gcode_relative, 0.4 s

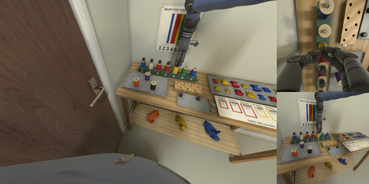R 846 -91 129, -6 0 -100, -100 3 6, 10, tips 0 -16 175, 15 16 177, -15 17 177. Base. Camera 131 18 542, 63 18 -76, 28 -96 0

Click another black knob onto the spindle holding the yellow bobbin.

G91 G1 X0.3 Y-0.2 Z-5.0 A0.0 B0.0 C0.0 S0.0
